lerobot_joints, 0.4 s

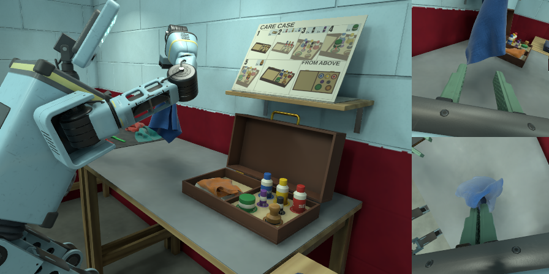R joints 141 18 -68 73 -74 102 -9, 540 -47 377, 9 33 -94, 96 -29 -1, 2. L joints 111 84 -90 131 -13 15 -86, 459 191 206, 45 -88 -14, -89 -45 -1, 41. Torso joints 352. Base. Camera -246 -1086 477, 67 70 -25, 72 -69 3
{"right_j1.pos": 140.7, "right_j2.pos": 18.3, "right_j3.pos": -67.5, "right_j4.pos": 73.3, "right_j5.pos": -73.7, "right_j6.pos": 102.4, "right_j7.pos": -9.2, "right_grip.pos": 2, "left_j1.pos": 111.3, "left_j2.pos": 83.9, "left_j3.pos": -89.8, "left_j4.pos": 131.2, "left_j5.pos": -13.5, "left_j6.pos": 15.2, "left_j7.pos": -86.3, "left_grip.pos": 38, "t1.pos": 351.9, "forward.pos": 0.0, "left.pos": 0.0, "turn_left.pos": 0.0}

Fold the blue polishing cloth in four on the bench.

{"right_j1.pos": 140.4, "right_j2.pos": 17.5, "right_j3.pos": -63.4, "right_j4.pos": 70.7, "right_j5.pos": -70.5, "right_j6.pos": 102.9, "right_j7.pos": -19.8, "right_grip.pos": 1, "left_j1.pos": 111.2, "left_j2.pos": 83.9, "left_j3.pos": -89.8, "left_j4.pos": 131.2, "left_j5.pos": -13.4, "left_j6.pos": 15.2, "left_j7.pos": -86.3, "left_grip.pos": 38, "t1.pos": 351.9, "forward.pos": 0.0, "left.pos": 0.0, "turn_left.pos": 0.0}
